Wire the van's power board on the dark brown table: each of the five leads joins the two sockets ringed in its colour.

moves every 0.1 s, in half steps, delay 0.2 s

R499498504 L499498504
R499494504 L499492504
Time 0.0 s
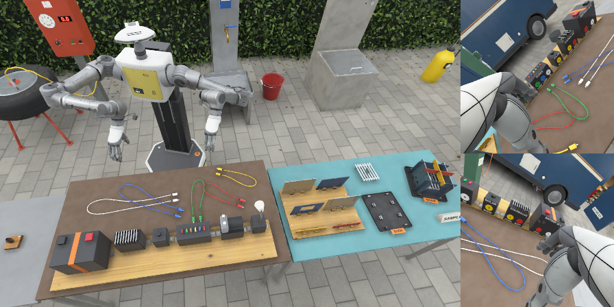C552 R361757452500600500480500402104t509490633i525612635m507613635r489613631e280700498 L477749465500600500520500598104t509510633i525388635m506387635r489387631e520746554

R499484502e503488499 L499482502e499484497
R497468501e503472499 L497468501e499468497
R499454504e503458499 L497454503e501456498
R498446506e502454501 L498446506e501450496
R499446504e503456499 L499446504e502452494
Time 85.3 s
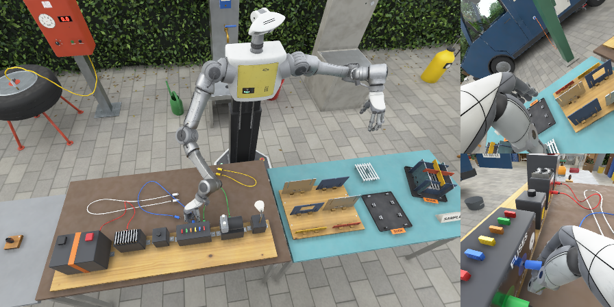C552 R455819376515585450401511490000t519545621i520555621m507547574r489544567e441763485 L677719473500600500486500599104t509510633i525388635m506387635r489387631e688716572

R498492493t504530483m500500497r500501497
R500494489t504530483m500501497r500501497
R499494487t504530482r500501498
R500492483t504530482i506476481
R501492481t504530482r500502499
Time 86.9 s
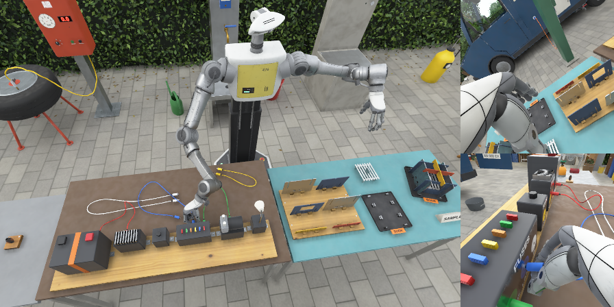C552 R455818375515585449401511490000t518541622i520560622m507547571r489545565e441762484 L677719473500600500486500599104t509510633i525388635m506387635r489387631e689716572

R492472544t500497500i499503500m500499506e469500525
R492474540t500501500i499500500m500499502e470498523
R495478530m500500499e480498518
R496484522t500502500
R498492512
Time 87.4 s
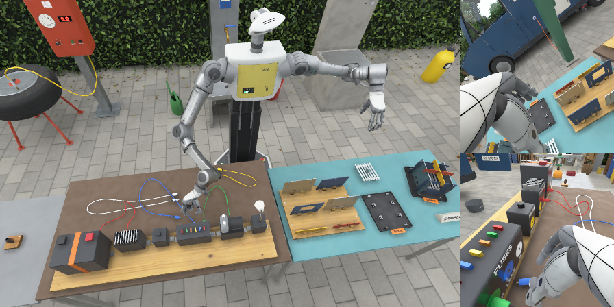C552 R454809385514585449401511490013t516530622i518571624m507547581r489543571e433763492 L677719474500600500486500599104t509510633i525388635m506387635r489387631e688716572

R498498506
hold
hold
R490498503500494500500
R482496504499484502500
R468496505497470503500
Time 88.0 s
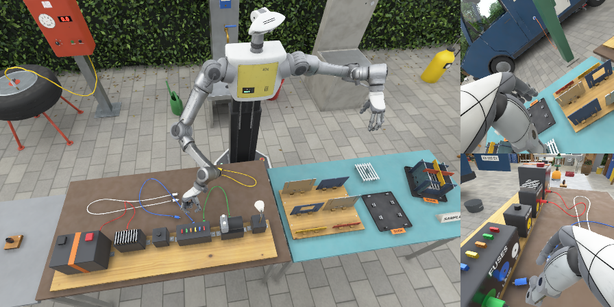C552 R453808387514585449401511490012t516531622i518571624m507547581r489543571e432763494 L677719474500600500486500599104t509510633i525388635m506387635r489387631e688716572

R457496505497458503500
R450498507497452501500e423454535
R447498506497448501500e423444533
R447498506497448503500e429440531
R447500506495448502500
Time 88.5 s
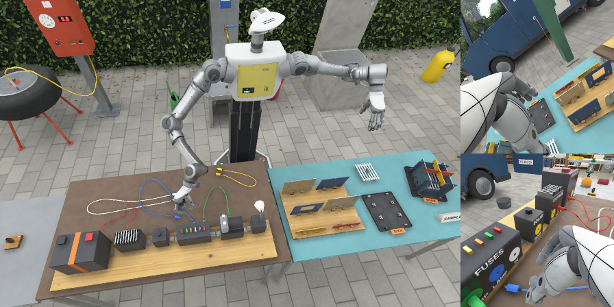C552 R444808388529585456410508457012t516531622i518571624m507547581r489543571e418756501 L677719474500600500486500599104t509510633i525388635m506387635r489387631e688716572

R447508506496448500500
R448516506496448500500
R449530504496448500500
R449542504496446500500
R449548504494448500500
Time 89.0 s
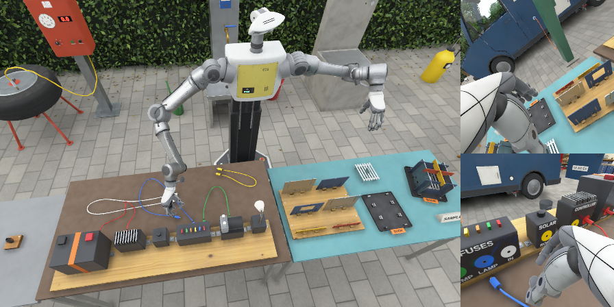C552 R432811389545584471440504420012t516531622i518571624m507547581r489543571e403741506 L677719474500600500486500599104t509510633i525388635m506387635r489387631e688716572

R450544503494456500500
R459530502496468500500e519464432
R472512500497478501500e519486454
R490506505
hold
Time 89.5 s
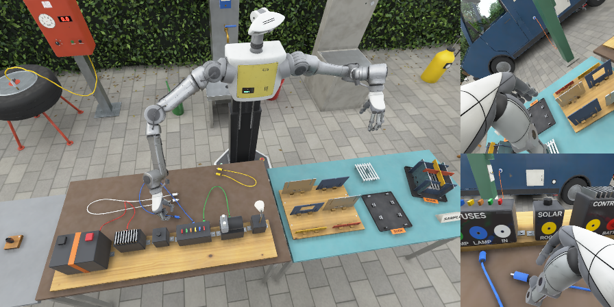C552 R421822390553584487476500403012t516531622i518571624m507547581r489543572e402728492 L677719473500600500486500599104t509510633i525388635m506387635r489387631e688716572

hold
hold
hold
hold
R502498501
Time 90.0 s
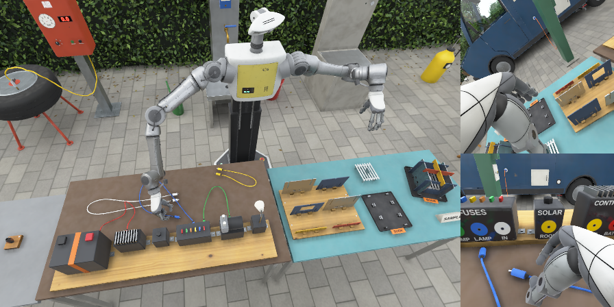C552 R420822391554584488478500402012t516531622i518571624m507547581r489543572e404728490 L677719474500600500486500599104t509510633i525388635m506387635r489387631e688716572

R504498501
R504498501500498500500
R501498503
hold
hold
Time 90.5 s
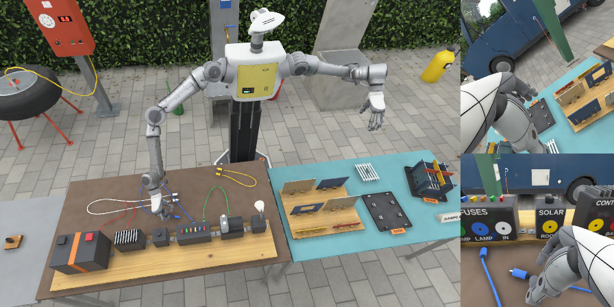C552 R420823390554584489479500402012t516531622i518571624m507547581r489543572e404728489 L677719474500600500486500599104t509510633i525388635m506387635r489387631e688716572

R508502501
R518506498500502500500
R529512496
R534518496
R527522495
R516524497
